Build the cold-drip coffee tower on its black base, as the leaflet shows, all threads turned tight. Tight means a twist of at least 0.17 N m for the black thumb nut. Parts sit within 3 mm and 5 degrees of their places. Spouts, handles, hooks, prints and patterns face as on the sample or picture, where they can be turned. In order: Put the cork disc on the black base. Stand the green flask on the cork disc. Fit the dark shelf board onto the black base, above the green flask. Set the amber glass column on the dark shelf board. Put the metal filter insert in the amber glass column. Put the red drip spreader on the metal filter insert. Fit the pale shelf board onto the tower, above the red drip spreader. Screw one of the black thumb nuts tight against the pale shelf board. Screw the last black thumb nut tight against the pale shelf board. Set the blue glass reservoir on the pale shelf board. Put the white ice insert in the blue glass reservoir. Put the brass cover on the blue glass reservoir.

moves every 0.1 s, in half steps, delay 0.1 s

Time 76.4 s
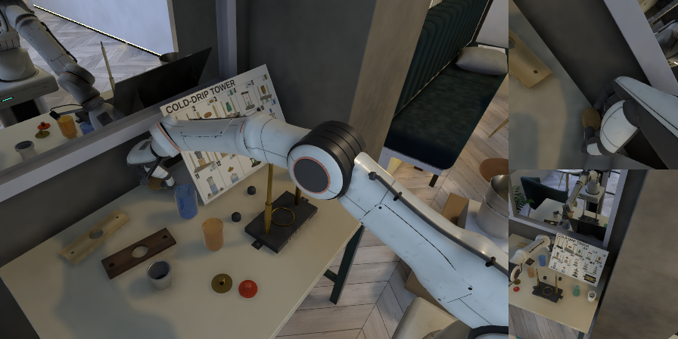C540 R427673441509597524412496548029t523531658i524601657m509562596r486558586l469557578e531580353

R505468476t500508497i501492497r500501498
R505466476t501509497m500501498r500501498l500501498
R504478484
Rt501511497i501491497m500500498r499501498l500501498
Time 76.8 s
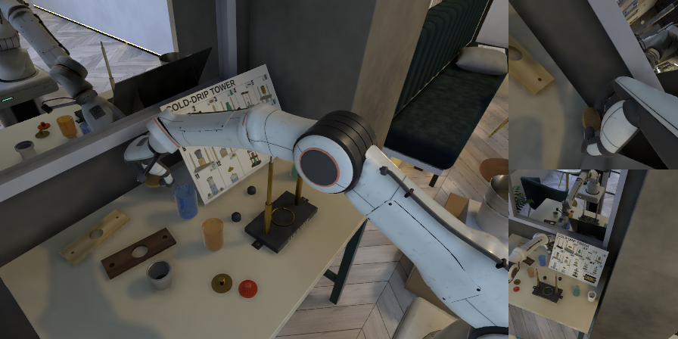C540 R427666436508597525412495547029t523531658i523601657m509563593r486559583l469558575e533574350

hold
Rt501512496i502490496m500500497r500501498l500500498
R502494496
R504478486
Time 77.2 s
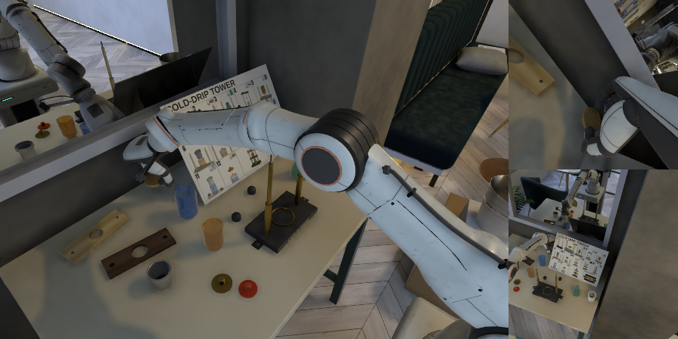C540 R427666436509597524412496548029t523531658i523601657m509563591r486560581l469559573e533573350

R505458474m500501499r499501499
R510438461
R515424451
R518416446
